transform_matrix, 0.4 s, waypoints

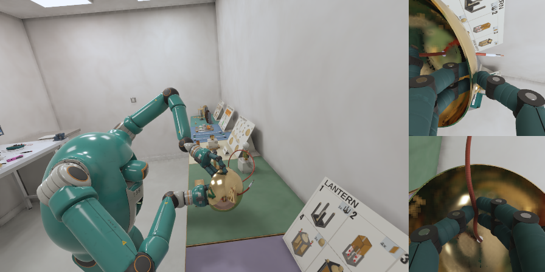R 534 -78 177, 100 8 -1, -2 34 94, 1, tips 0 -11 147, 12 7 148, -12 7 149. L 527 -94 282, 64 -70 -31, 20 -23 95, 0, tips 0 7 143, 12 -10 146, -12 -11 147. Base. Camera 453 -738 643, 1 95 -30, 99 -5 -10
right matrix: -0.075 -0.021 0.997 0.534 0.938 0.339 0.077 -0.078 -0.340 0.941 -0.006 0.177; gripper: 0.001; thumb: 0.000 -0.011 0.147; index: 0.012 0.007 0.148; middle: -0.012 0.007 0.149
left matrix: 0.742 0.204 0.639 0.527 0.671 -0.232 -0.705 -0.094 0.005 0.951 -0.308 0.282; gripper: 0.000; thumb: 0.000 0.007 0.143; index: 0.012 -0.010 0.146; middle: -0.012 -0.011 0.147
base: 0.000 0.000 0.000

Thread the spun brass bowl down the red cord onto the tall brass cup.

right matrix: -0.075 -0.020 0.997 0.534 0.938 0.339 0.077 -0.078 -0.339 0.941 -0.006 0.177; gripper: 0.014; thumb: 0.000 -0.016 0.145; index: 0.012 0.015 0.146; middle: -0.012 0.016 0.146
left matrix: 0.746 0.201 0.634 0.527 0.665 -0.232 -0.709 -0.094 0.004 0.952 -0.307 0.282; thumb: 0.000 -0.001 0.139; index: 0.012 -0.003 0.144; middle: -0.012 -0.006 0.144
